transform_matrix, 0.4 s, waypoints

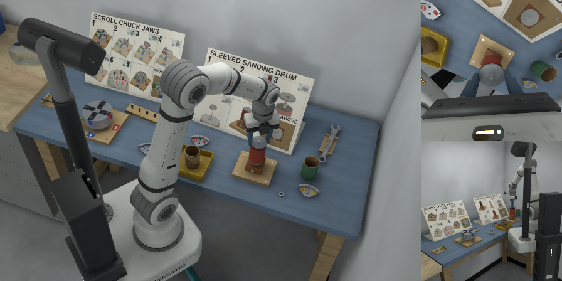R 491 55 1027, 0 0 -100, 93 -38 0, 53. Base. Camera -233 -716 2203, 37 55 -75, 84 -55 1
matrix: 0.378 0.926 0.001 0.491 0.926 -0.378 -0.001 0.055 -0.001 0.002 -1.000 1.027; gripper: 0.053
base: 0.000 0.000 0.000

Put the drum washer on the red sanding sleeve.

matrix: 0.380 0.925 0.001 0.491 0.925 -0.380 -0.002 0.055 -0.001 0.001 -1.000 1.017; gripper: 0.043
